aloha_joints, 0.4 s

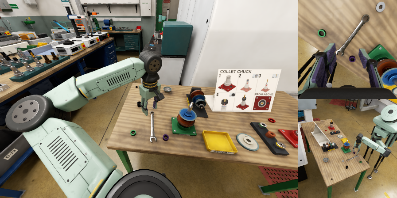R joints -55 104 68 120 67 100 81, 601 -59 171, 0 -1 -100, 47 -88 1, 54. Torso joints 618. Base. Head -7 41. Camera 240 -10 555, 75 -9 -66, -12 -99 0
[-0.956, 1.816, 1.192, 2.102, 1.163, 1.749, 1.418, 0.45, 0.618, 0.000, 0.000, 0.000, -0.118, 0.720]

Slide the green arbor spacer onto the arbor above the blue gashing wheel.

[-1.213, 1.748, 1.286, 2.262, 1.252, 1.667, 1.558, 0.45, 0.618, 0.000, 0.000, 0.000, -0.118, 0.720]
